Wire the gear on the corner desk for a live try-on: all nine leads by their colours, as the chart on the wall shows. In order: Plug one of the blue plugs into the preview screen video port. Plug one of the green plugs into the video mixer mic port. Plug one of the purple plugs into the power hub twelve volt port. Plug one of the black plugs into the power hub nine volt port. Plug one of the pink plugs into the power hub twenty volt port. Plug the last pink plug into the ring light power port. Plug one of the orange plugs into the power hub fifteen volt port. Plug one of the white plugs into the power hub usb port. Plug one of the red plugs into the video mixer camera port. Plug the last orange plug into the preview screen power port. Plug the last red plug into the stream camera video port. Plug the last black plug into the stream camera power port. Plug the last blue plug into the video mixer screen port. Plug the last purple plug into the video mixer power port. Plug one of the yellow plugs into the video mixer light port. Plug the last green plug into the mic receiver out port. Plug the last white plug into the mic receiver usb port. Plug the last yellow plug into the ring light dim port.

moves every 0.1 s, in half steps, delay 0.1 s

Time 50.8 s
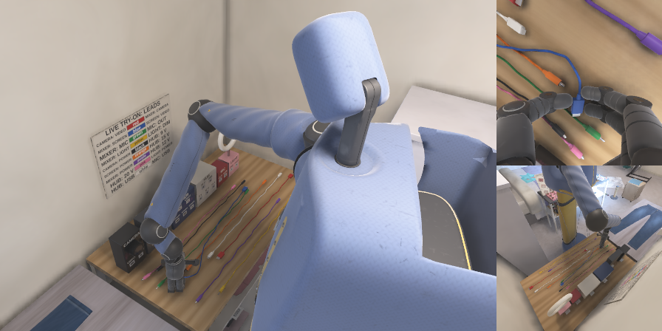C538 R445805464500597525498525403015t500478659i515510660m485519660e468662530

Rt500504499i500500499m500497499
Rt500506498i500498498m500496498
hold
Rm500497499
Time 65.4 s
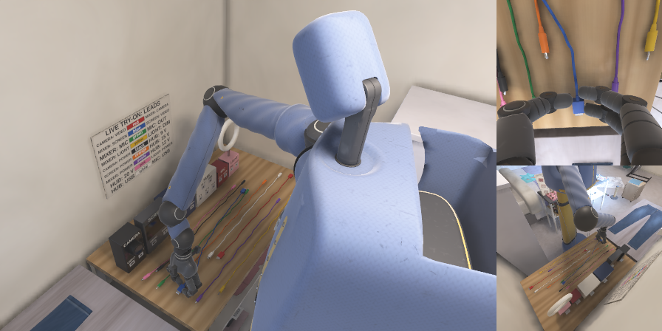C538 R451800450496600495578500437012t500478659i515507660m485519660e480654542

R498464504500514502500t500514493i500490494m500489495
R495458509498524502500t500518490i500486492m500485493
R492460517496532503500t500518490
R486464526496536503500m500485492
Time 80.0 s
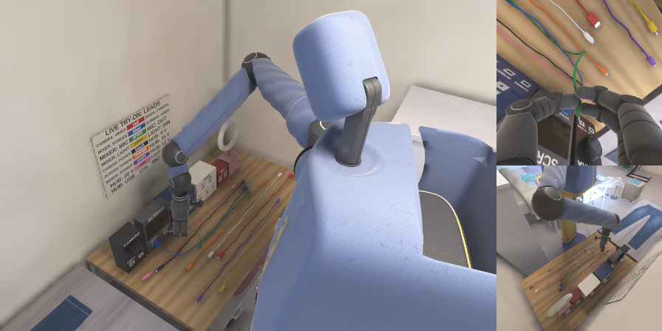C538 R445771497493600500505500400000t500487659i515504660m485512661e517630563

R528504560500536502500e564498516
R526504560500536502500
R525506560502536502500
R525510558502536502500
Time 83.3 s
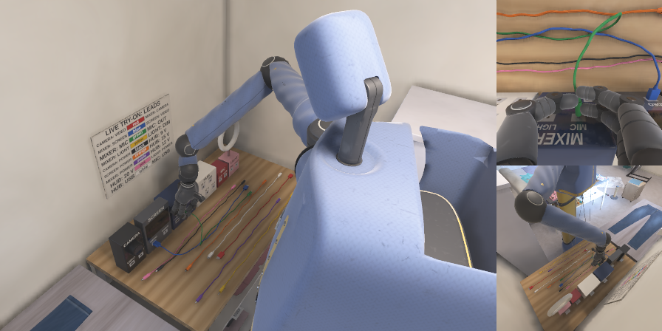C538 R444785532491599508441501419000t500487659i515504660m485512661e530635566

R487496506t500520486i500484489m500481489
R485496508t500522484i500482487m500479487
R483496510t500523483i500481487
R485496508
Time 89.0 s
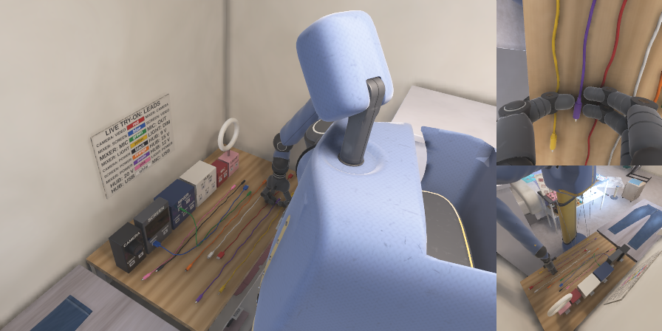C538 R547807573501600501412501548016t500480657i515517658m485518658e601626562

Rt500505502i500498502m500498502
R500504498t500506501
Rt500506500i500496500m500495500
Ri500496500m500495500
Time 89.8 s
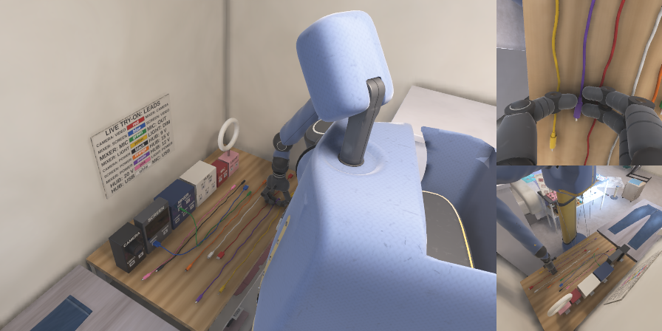C538 R546806573501600501412500548006t500486658i515514659m485514660e601626562

Rt500498501i500496501m500501501
Ri500496500m500501500
Ri500496500
Ri500496501
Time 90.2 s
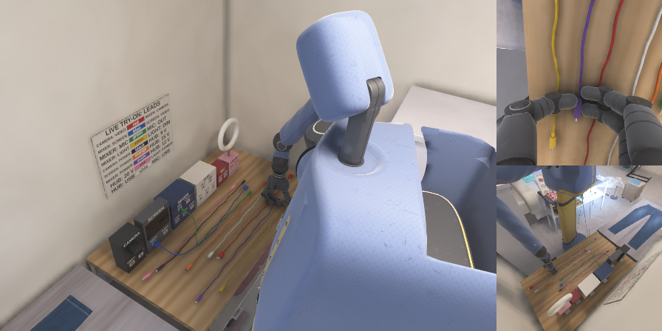C538 R546806573501600501412500548005t500485658i515511659m485514659e601626562

Ri500496501
Ri500496501
Ri500496501
Ri500496501
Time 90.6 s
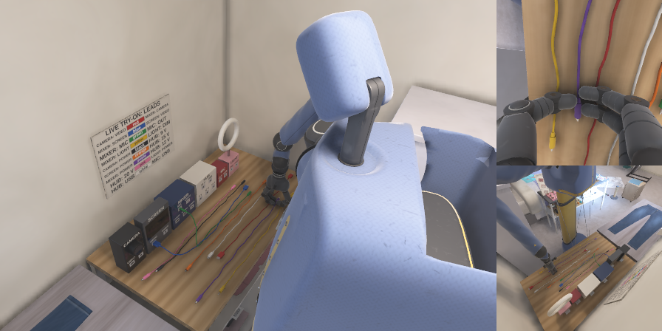C538 R546806573501600501412500548004t500485658i515508659m485514659e601626562

Ri500496501
Ri500496501
R506500497t500499501i500496501
R506494497t500501500i500500501m500499500
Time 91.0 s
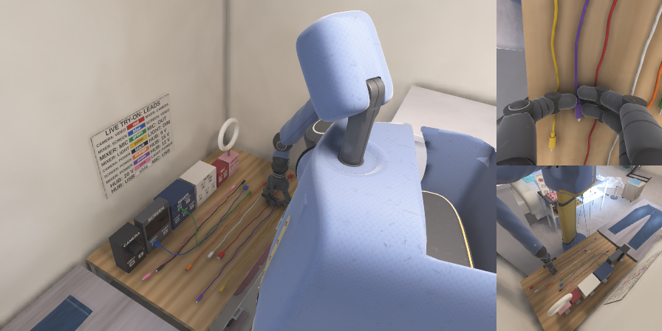C538 R546806573501600501412500548003t500484658i515506660m485515660e601626562

R504488497t500504499i500499499m500497499
R502480496t500505498i500499498
R501474496
R500472498i500498499
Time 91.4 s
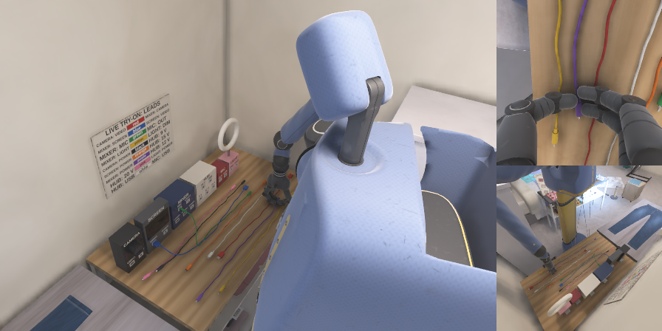C538 R547804573501600501412501548001t500486658i515506660m485514660e603625561

R500480498
Rt500502500i500499500m500498500
hold
hold
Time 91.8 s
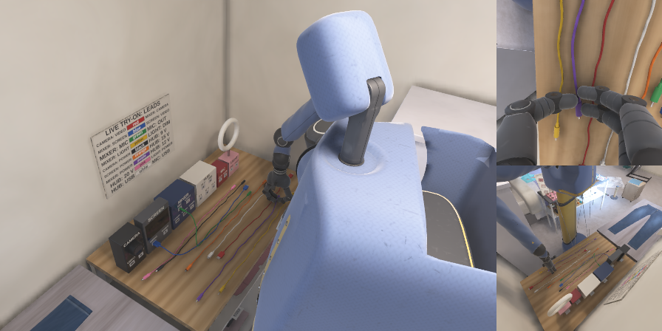C538 R547801573501600501412501548001t500486659i515506660m485514660e606623560

Rt500502499i500498499
Rt500503498i500497499
R499484496502498500500t500506497i500495498m500495498
R494466497502494500500t500508496i500493497m500494497
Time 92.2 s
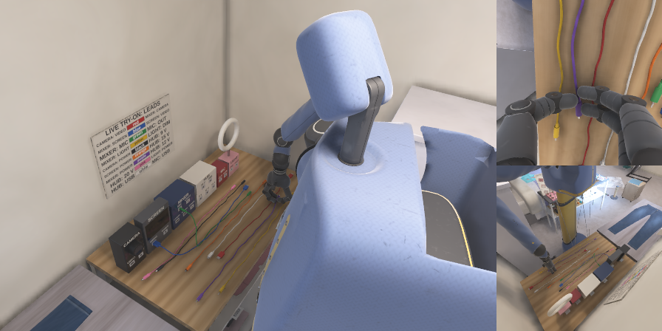C538 R547801573502600501412501548001t500486659i515506660m485513660e606623560

R482452498502482498500t500508495i500493496m500493496
R468448498502472498500t500508495i500493496m500492497
R452456496502464498500t500509495
R444466495502462498500t500509494i500493495m500492496
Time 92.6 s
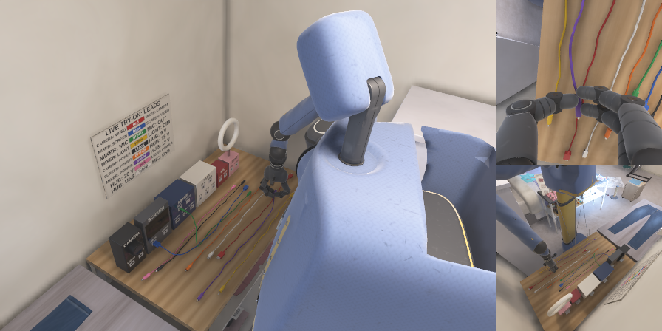C538 R541791573502600503406500534000t500487659i515505660m485513660e609621558

R437476492504462499500t500510494i500492495m500491496
R435482491504462499500
R435488489504462501500t500511493i500491495m500491495
R435490489504462501500m500490495
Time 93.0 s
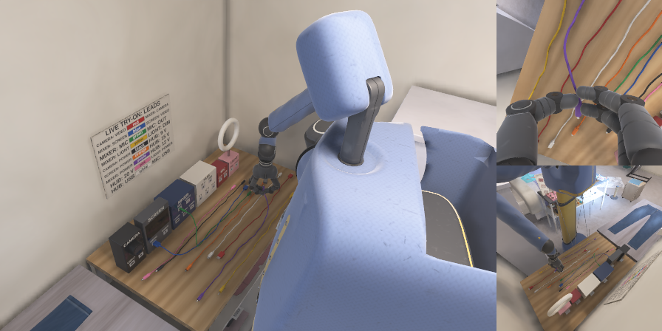C538 R526787572501600506400501502000t500487659i515504660m485513660e602623561

R437494488504462501500t500512493
R433496487504462501500
R435496488504464501500t500513492i500490494m500489495
R435498488504464501500m500489494
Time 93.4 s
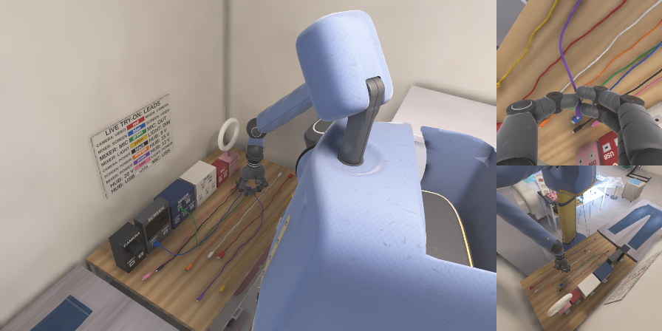C538 R513787570499600508403501477000t500487659i515504660m485512660e596626563

R435500489504462502500t500514491i500489493m500488494
R437502490504462502500t500512493i500491495m500490495
R437504490504462502500t500514491i500489493m500488494
R437508490504462502500t500515490i500488492m500487493
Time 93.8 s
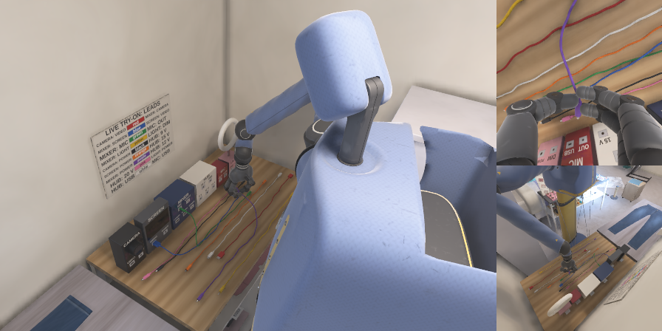C538 R499788568495599510413501451000t500487659i515504660m485512660e586629565

R439516490504462502500t500516490
R442524494504464502500t500516489i500487492m500486493
R446534499504464502500t500517489
R451538502501464504500t500517488i500487491m500485492e445518505
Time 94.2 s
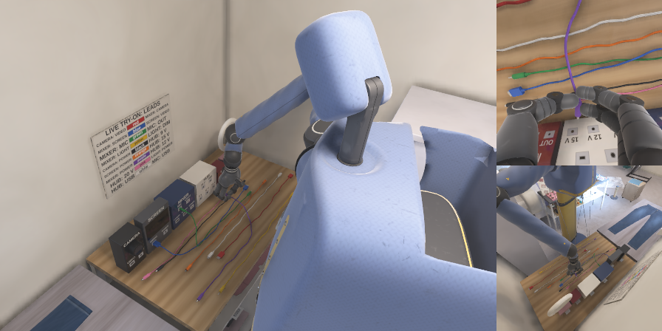C538 R486793567491599510430501429000t500488659i515504660m485512660e576633567

R461530507501472504500t500518488i500486491e455516502
R466514514502484502500
R481506510502492500500t500519487m500484491
R487502504t500518487
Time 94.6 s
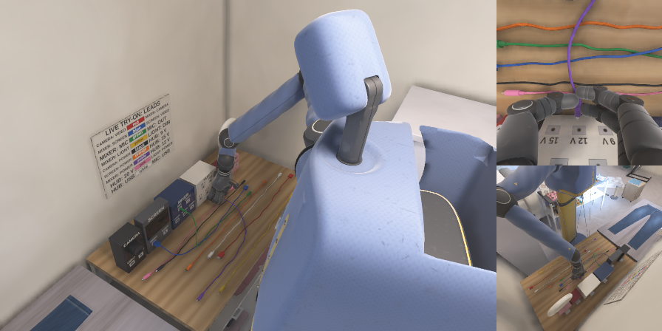C538 R477799570488599509443501418000t500488659i515504660m485512660e567637568

R496498501500498502500t500515490i500488493m500487494
Rt500512492i500491494m500489495
R502496498
hold
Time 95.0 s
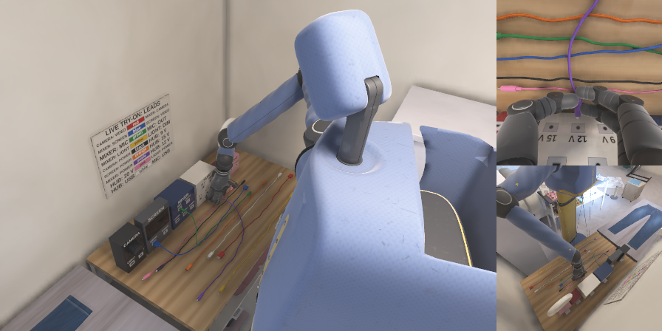C538 R476799571487599509445500417000t500488660i515504660m485512660e566637568

hold
R492488503497498494500
R483482508494496487500
R479486507t500514491i500490494m500488494
R483494508t500516489i500488492m500487493
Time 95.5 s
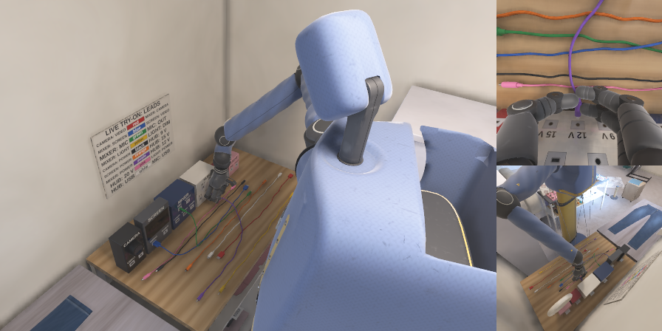C538 R474798571491599506446500416000t500488660i515504660m485512660e562638568

R491496505
R494496501t500513492i500491494m500489495
R496498499
R496500499
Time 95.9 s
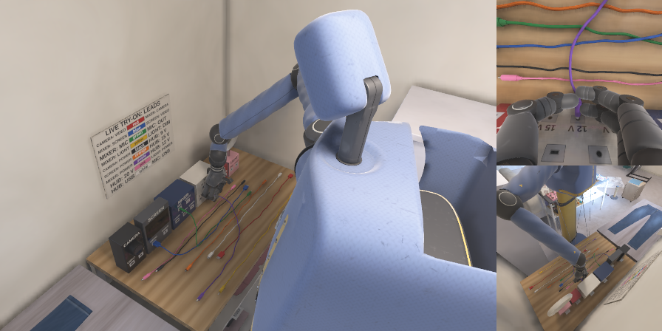C538 R472797573493600505446501416000t500488660i515503660m485512660e560638568

R496500501
R496496501
R494496503t500514491i500490494m500488494
R491496505t500516489i500488492m500487492
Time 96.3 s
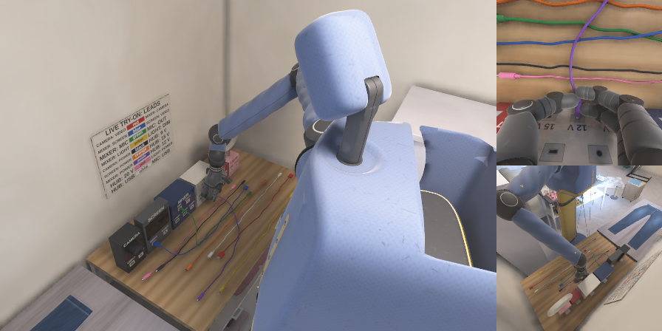C538 R471798574493600505446501416000t500488660i515503660m485512661e558639568

R489496505t500518487i500486491m500485491
R487496506t500520485i500484489m500483490
R485496508t500522483i500483488m500481489
R485496508t500524481i500481486m500480487
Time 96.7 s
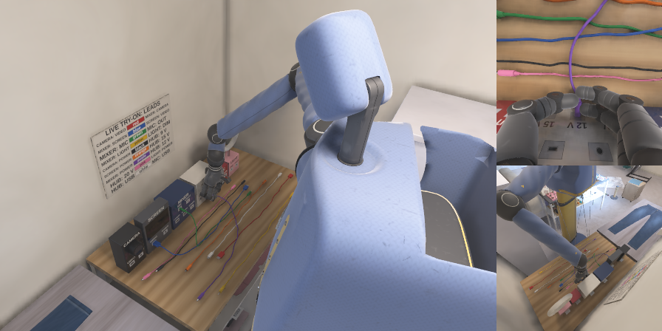C538 R469798574493600505446501416000t500488660i515503660m485512660e557639568

hold
Ri500481487
hold
hold
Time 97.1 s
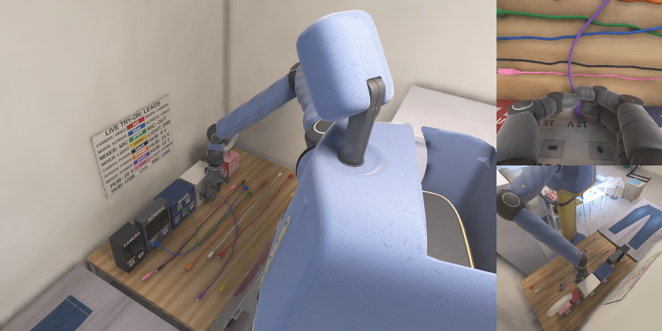C538 R469798575493600505447501415000t500488659i515503660m485512660e557639568

R492496503t500521484i500485489m500482489
R496496499t500507492i500500495m500495495
R498498500t500490498i500518499m500510499
R500494498t500483501i500522500m500516500
R505476495500506500500t500481503i500524502m500518502
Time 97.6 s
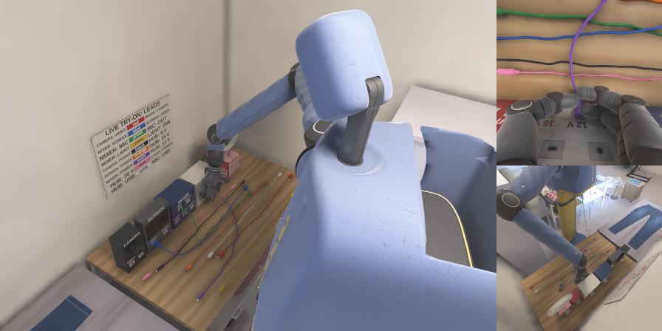C538 R469798574493600505446501416001t500487657i515507658m485513658e557639568

R517462490500512498500t500488502i500514501m500510501
R532460488500522498500t500496500i500505501
R547470482498532500500t500501499
R557482481498538500500i500499500m500499500
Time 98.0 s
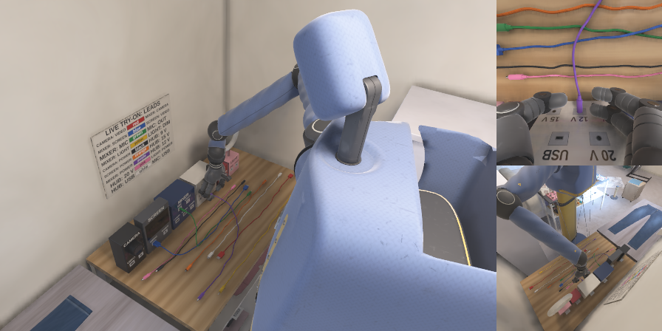C538 R472793573494600506439501421037t500469660i515529660m485528660e562637568

R558492485498538498500
R557496493498536498500
R556496503498536500500
R556496517498538500500
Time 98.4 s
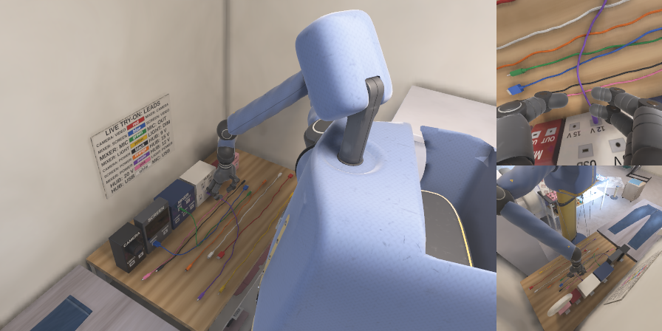C538 R486791571497600507418501443034t500471659i515528660m485528660e574634567

R551496527498538500500
R546498536498536498500
R541498542498536498500
R536496547498538500500
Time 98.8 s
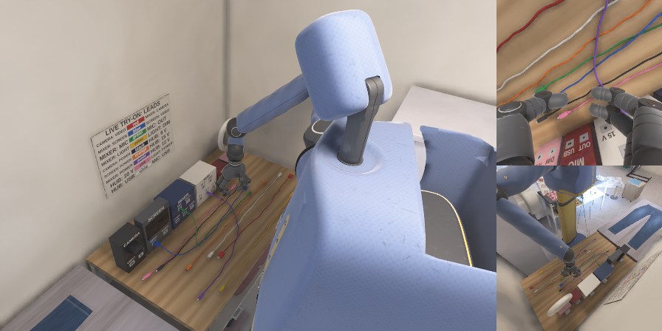C538 R495790576498600506406501465034t500471659i515528660m485527660e578632567

R532496547498538500500
R530496548498538500500
R528496550498536500500
R528496552500536500500
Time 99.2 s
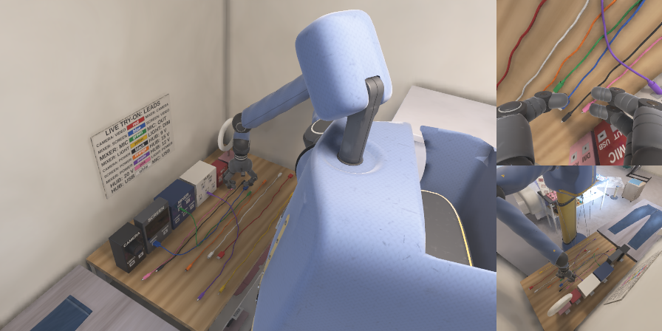C538 R502791587500600504400501493034t500471659i515528660m485527660e582631566

R526496552500538500500
R515496554498538500500
R505498555498536500500
R494508550500536500500e463512505
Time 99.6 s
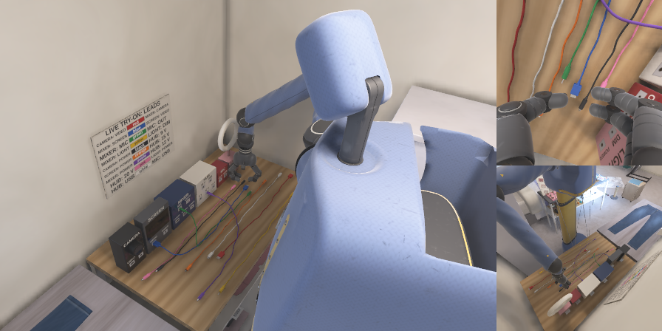C538 R507790599502600503402501521034t500471659i515528660m485527660e582631566

R489522539500536502500e453518506
R487528523500528502500
R499532506500516500500
R500522498502508500500
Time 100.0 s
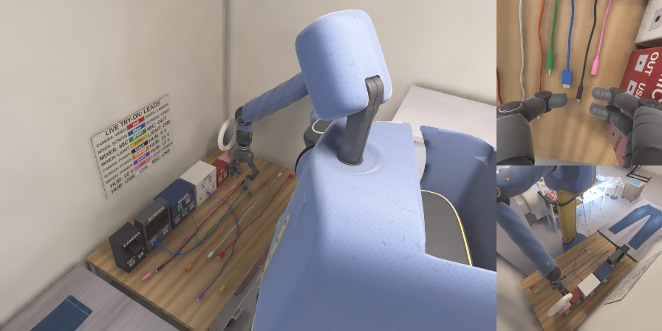C538 R505796607501600501411501545034t500471659i515528660m485527660e574635567

R504512497
hold
hold
hold
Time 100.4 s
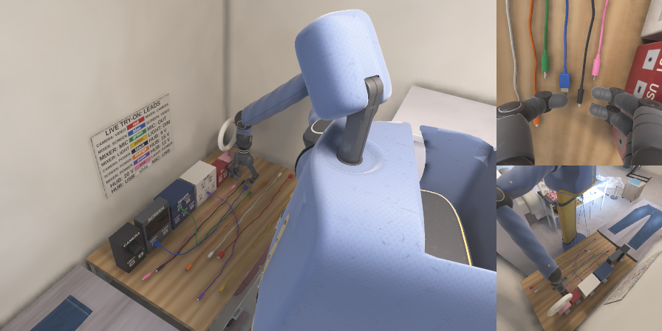C538 R506799607501600501412501547034t500471659i515528660m485527660e573635567

hold
R499510506t500504500i500496500m500496500
R500520512i500495500m500495500
R501524508t500504500i500495500m500495500
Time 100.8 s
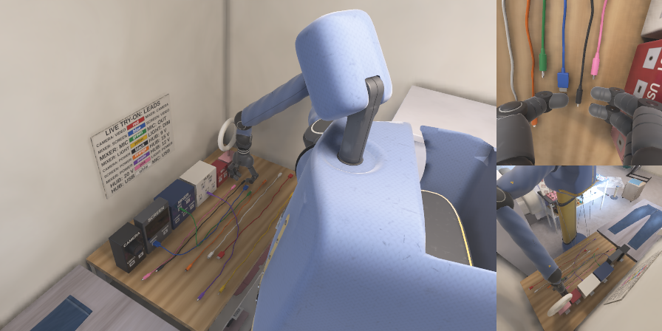C538 R505801609501600501412501547031t500473659i515526660m485526660e572636567

R504522501t500503499i500496500
R502518496t500500499i500499500
R501514496t500508496i500493497m500493497
R502508498t500500499i500498499m500498499
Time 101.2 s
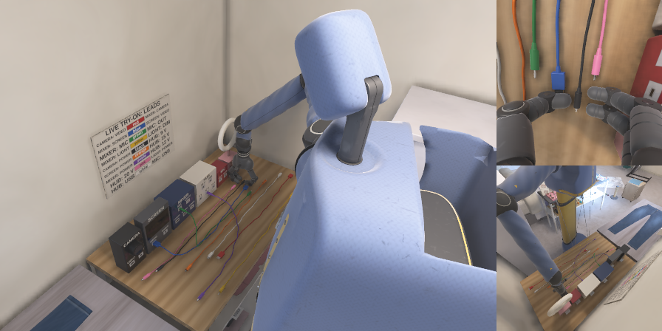C538 R505806609501600501412501547024t500476658i515522660m485522660e569639567

R501504496t500507497i500493497m500493497
R499502492t500498502i500503502m500503502
R496500485t500498503i500504503
R492500481t500496504m500506504
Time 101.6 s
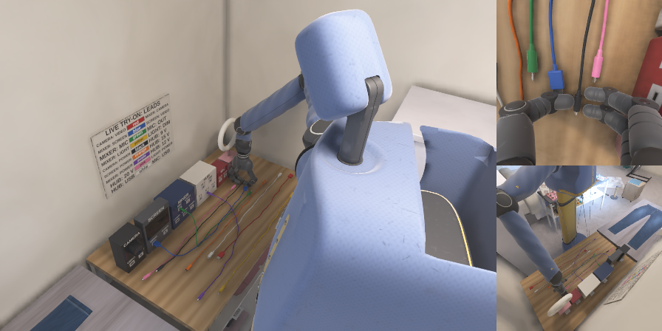C538 R505807609501600502412500547014t500480656i515517657m485517658e568640567

R490502481t500496503i500506504m500505503
Rt500496503m500505503
R497508492
Rt500496503i500505504
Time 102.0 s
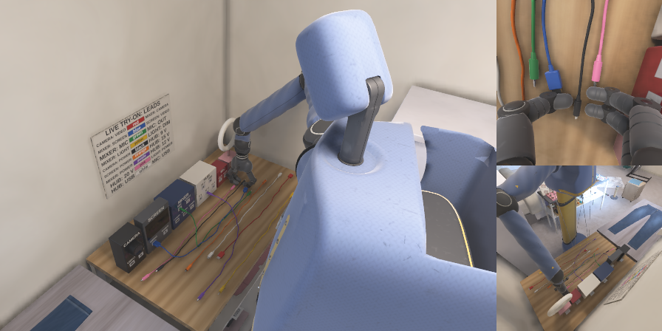C538 R504807607501600502412500547020t500478658i515520659m485521660e568639567

hold
hold
Rm500505503
Rt500496503i500506504
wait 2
Ri500507505
Rt500496504
hold
Rt500495504m500505503
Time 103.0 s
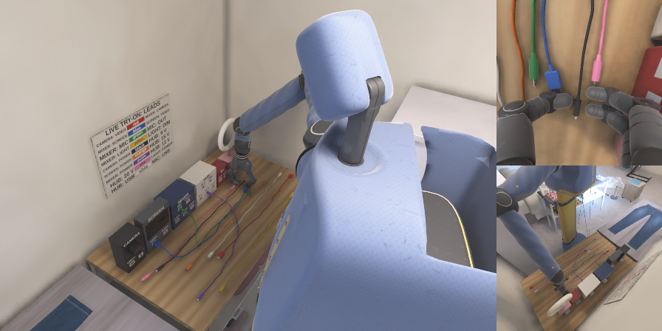C538 R504806607501600502412500547020t500478658i515520659m485521660e568640567

R499510494i500508505m500505503
R499508494t500503501i500497502m500496501
R497504492t500504500i500496501m500495500
R497502492i500495500
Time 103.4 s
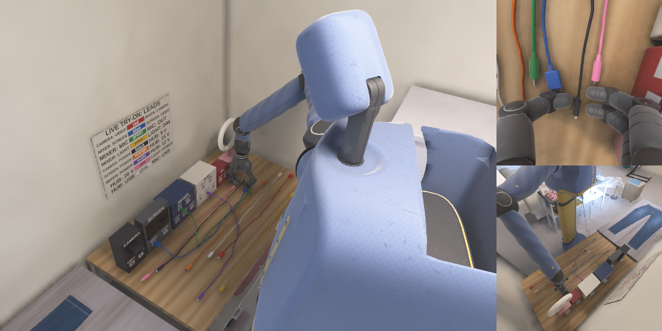C538 R504806607501600501412500547019t500478659i515519660m485520660e568640567

Rt500504500i500495500m500495500
Ri500496500m500495500
R503500494t500503500i500496500m500495500
Rt500503500i500496500m500495500
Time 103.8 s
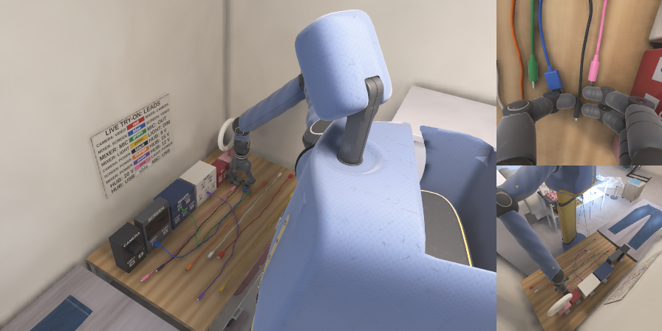C538 R503806606501600501412501547007t500483658i515513659m485513660e568640567

Rt500503500i500496501m500495500
Rt500499500i500496501m500501500
Ri500496500
Ri500495500
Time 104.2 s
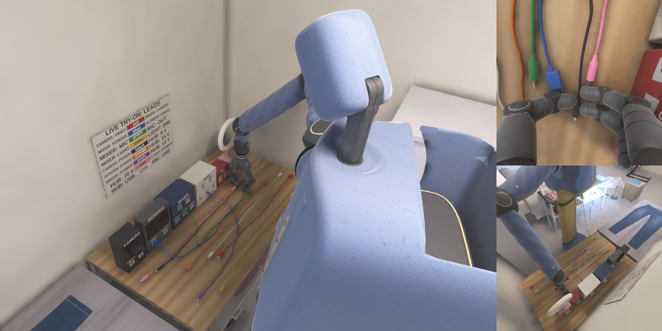C538 R503806606501600501412500547005t500484658i515510660m485512660e568639567

hold
Ri500496501
Ri500496501
Rt500502500i500501500
